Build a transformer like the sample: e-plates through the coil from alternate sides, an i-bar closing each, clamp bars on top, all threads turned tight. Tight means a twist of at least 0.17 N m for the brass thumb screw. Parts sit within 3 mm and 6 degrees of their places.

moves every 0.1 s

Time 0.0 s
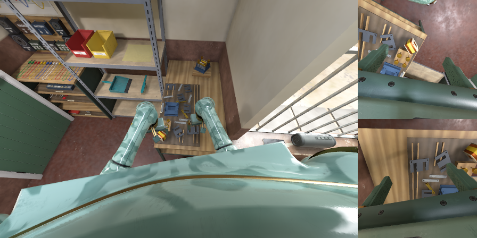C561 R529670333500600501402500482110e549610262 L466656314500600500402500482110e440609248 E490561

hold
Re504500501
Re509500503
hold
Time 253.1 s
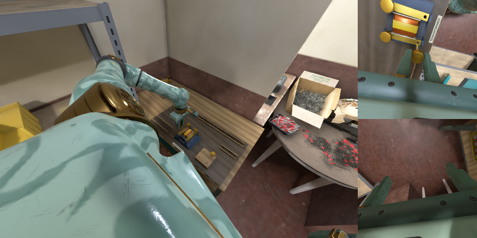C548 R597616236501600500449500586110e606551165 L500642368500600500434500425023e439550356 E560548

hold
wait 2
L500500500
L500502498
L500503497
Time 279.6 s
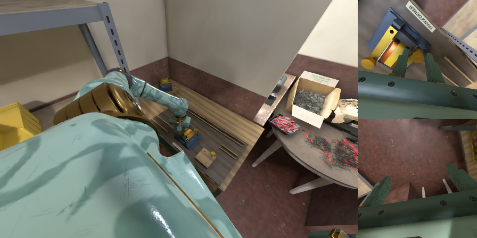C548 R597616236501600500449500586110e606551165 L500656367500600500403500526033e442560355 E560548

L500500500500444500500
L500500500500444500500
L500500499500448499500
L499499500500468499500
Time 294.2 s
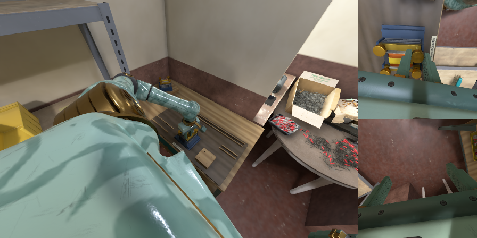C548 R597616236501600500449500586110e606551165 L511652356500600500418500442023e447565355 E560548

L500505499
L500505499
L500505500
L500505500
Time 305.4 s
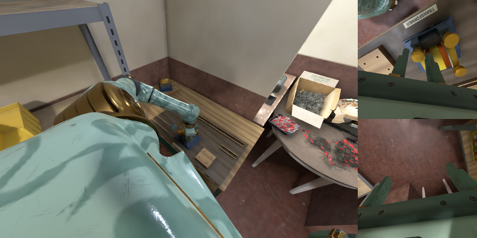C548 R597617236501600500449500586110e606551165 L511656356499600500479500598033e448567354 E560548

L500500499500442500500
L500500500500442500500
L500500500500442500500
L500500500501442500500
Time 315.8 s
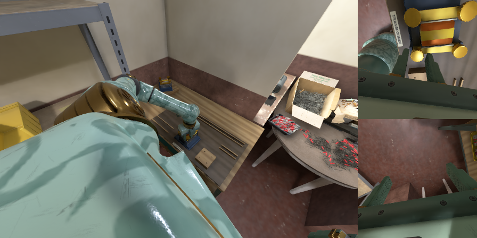C548 R597616236501600500449500586110e606551165 L511656356500600500583500556033e449566355 E560548

L500500500500444500500
L500499499500444500500
L499499499500444500500
L500500500500444500500
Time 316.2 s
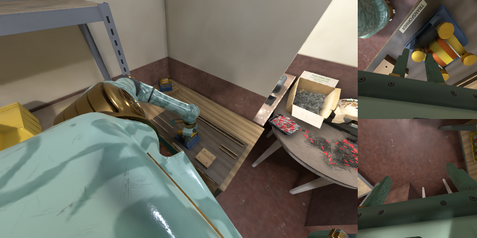C548 R597616236501600500449500586110e606551165 L511656356499600500522500597033e448567354 E560548

L500500500500444500500
L500500499500443500500
L500500499501444500500
L500499500501444500500
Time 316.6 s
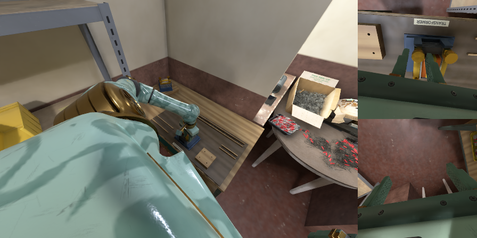C548 R597616236501600500449500586110e606551165 L511656356499600501432499573033e448568354 E560548

L500499500500444499500
L500500500500444499500
L499500500500444500500
L499500499500444500500
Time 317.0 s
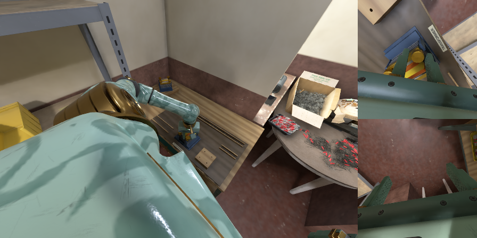C548 R597616236501600500449500586110e606551165 L511656356499600500400499506033e448568354 E560548

L500499500500448500500
L500499500500467500500
L500500500501493500467
L500500500500522500500
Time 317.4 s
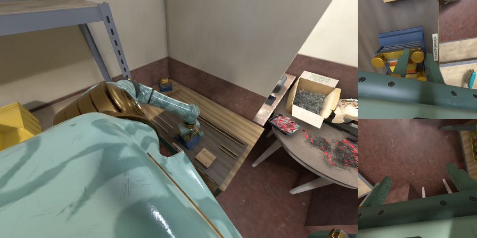C548 R597616236501600500449500586110e606551165 L511656356499600500407499464024e448568353 E560548

L500499499500545500500
L500499500500554500500
L500499500499555500500
L501499500499556500500
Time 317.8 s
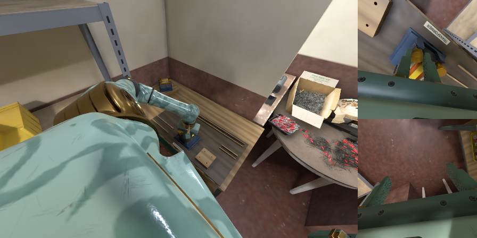C548 R597616236501600500449500586110e606551165 L511656356499600500410499543023e448568354 E560548

L501499500500556500500
L501499500500556500500
L501499500500555500500
L501499499500556500500
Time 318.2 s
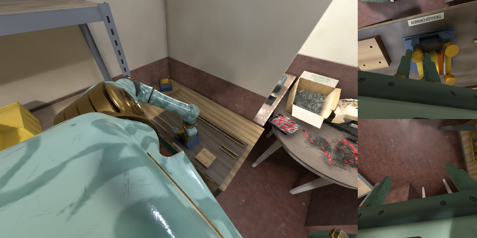C548 R597616236501600500449500586110e606551165 L511656356499600500463499593023e448567354 E560548

L501499499500556500500
L501499499500555500500
L502499499500555500500
L502499499500556501500
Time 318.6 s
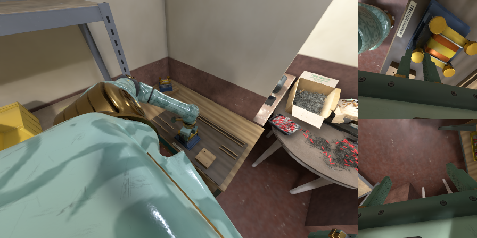C548 R597616236501600500449500586110e606551165 L511656357499600501555500584023e448567354 E560548

L501499499500556501500
L501499498499555500500
L501499498499555500500
L501499498499556501500
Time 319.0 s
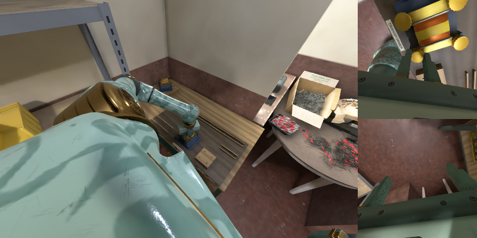C548 R597616236501600500449500586110e606551165 L511656357500600501599500514023e449566354 E560548

L501499498499553501500
L501499498499539500500
L501499498500523500500
L500499498500517500500
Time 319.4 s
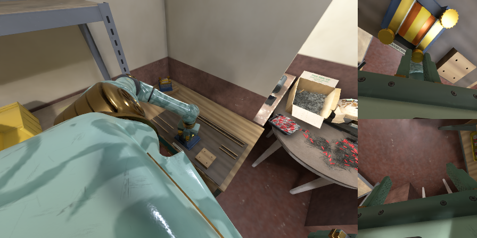C548 R597616236501600500449500586110e606551165 L511656357500600501592501462023e449566355 E560548

L500499498499516500500
L500499498499515501500
L500499498500515500500
L500499498500516500500
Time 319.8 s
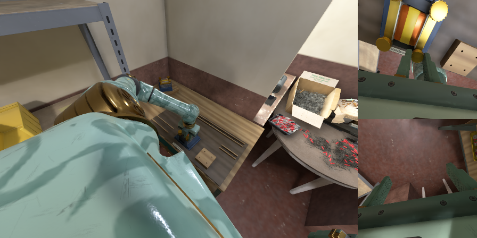C548 R597616236501600500449500586110e606551165 L511656357500600501581501441023e449566355 E560548

L500499498500516500500
L500499498500516500500
L500499498500515501500
L500499498500511501500
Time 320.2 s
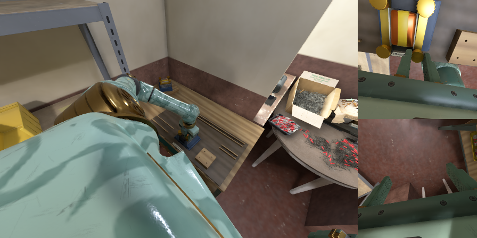C548 R597616236501600500449500586110e606551165 L511656356500600501565501424023e449566355 E560548

L500499498500508500500
L500499498500506500500
L500499498500505500500
L500499498499505500500
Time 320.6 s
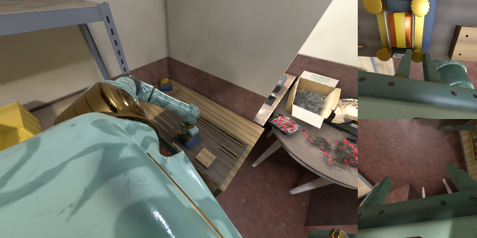C548 R597616236501600500449500586110e606551165 L511656356500600501558501419023e449566355 E560548

L500499498499506500500
L500499498500506500500
L500499498500506500500
L500499498500506500500
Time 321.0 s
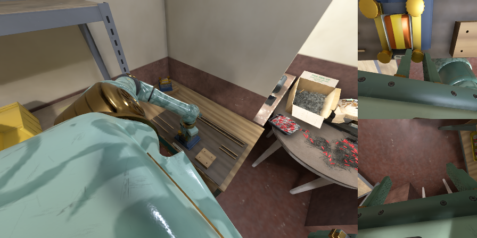C548 R597616236501600500449500586110e606551165 L511656356500600501551501414023e449566355 E560548

L500499499500505500500
L500499499500505500500
L500499499500499500500
hold
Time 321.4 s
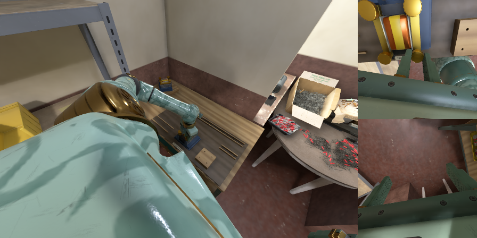C548 R597616236501600500449500586110e606551165 L511656356500600501549501413023e449566355 E560548

hold
hold
hold
L500499499500508500500
L500499499500515500500
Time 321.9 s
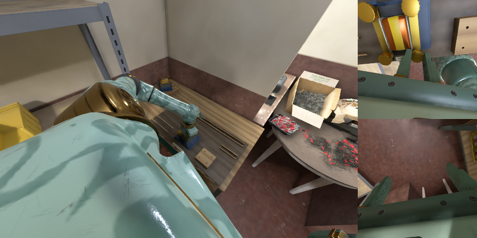C548 R597616236501600500449500586110e606551165 L511656356500600501542501409023e449566355 E560548

L500499499500512500500
hold
hold
L500499499500501500514
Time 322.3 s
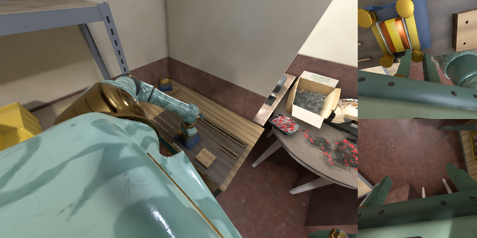C548 R597616236501600500449500586110e606551165 L511656356500600501536501407028e449566355 E560548

hold
hold
hold
L499499501
L499493501
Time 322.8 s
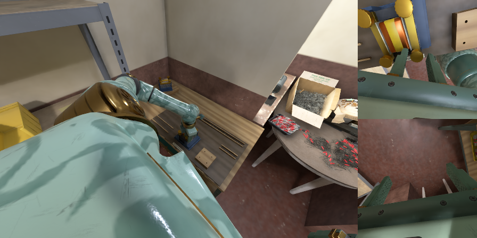C548 R597616236501600500449500586110e606551165 L511656356500600501536501407037e449565355 E560548

L499484500
L495471500
L488460502500500500540
L480455503500500500540
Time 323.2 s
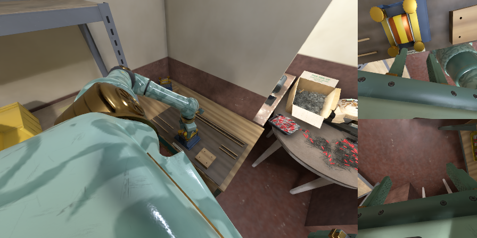C548 R597616236501600500449500586110e606551165 L509644357500600501536501407055e444557356 E560548

L475457503500500501525
L478467502
L484479501
L491490501499500500500
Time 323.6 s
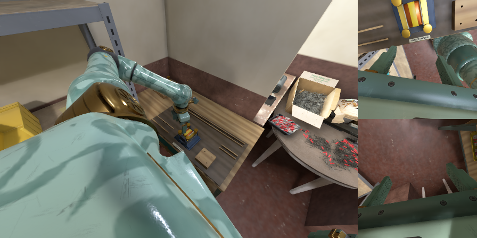C548 R597616236501600500449500586110e606551165 L500629358500600502536502407080e436542356 E560548

hold
hold
hold
hold
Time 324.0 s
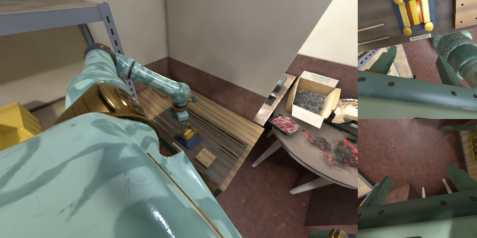C548 R597616236501600500449500586110e606551165 L499629358500600501536501407080e435541355 E560548

hold
hold
L500499500
hold
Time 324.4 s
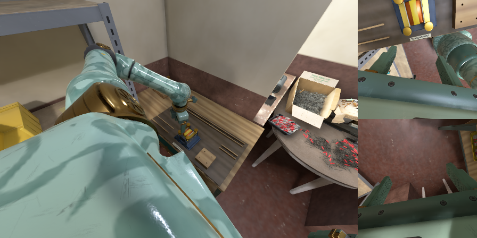C548 R597616236501600500449500586110e606551165 L499629358500600501536501407080e435541355 E560548

hold
hold
hold
hold
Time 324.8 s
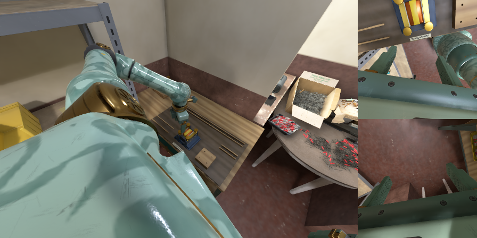C548 R597616236501600500449500586110e606551165 L499629358500600501536501407080e435541355 E560548

done
